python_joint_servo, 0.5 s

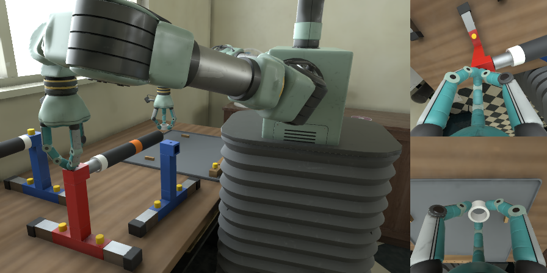R joints 97 44 -120 58 -95 84 -67, 594 -430 874, 0 2 -100, -61 -79 -2, 31, tips 0 -23 145, 21 11 145, -22 12 145. L joints 117 55 -114 101 -108 102 -77, 482 331 1016, 1 0 -100, 4 -100 0, 0, tips 0 5 145, 6 -2 145, -3 -4 145. Torso joints 350. Base. Camera 50 830 1280, 25 -91 -32, -96 -27 2
right.servo_j([1.685, 0.761, -2.090, 1.009, -1.665, 1.472, -1.167])
right.gripper.move(0.031)
right.move_thumb(0.000, -0.023, 0.145)
right.move_index(0.021, 0.011, 0.145)
right.move_middle(-0.022, 0.012, 0.145)
left.servo_j([2.041, 0.958, -1.996, 1.770, -1.879, 1.785, -1.338])
left.gripper.move(0.000)
left.move_thumb(0.000, 0.005, 0.145)
left.move_index(0.006, -0.002, 0.145)
left.move_middle(-0.003, -0.004, 0.145)
torso.move(0.350)
base.move(0.000, 0.000, 0.000)

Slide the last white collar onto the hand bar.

right.servo_j([1.746, 0.978, -1.934, 1.421, -1.444, 1.386, -1.017])
right.gripper.move(0.017)
right.move_thumb(0.000, 0.005, 0.128)
right.move_index(-0.015, -0.009, 0.118)
right.move_middle(0.015, -0.009, 0.118)
left.servo_j([2.023, 0.960, -2.001, 1.769, -1.882, 1.771, -1.335])
left.gripper.move(0.049)
left.move_thumb(0.000, -0.025, 0.122)
left.move_index(-0.030, 0.017, 0.109)
left.move_middle(0.032, 0.019, 0.107)
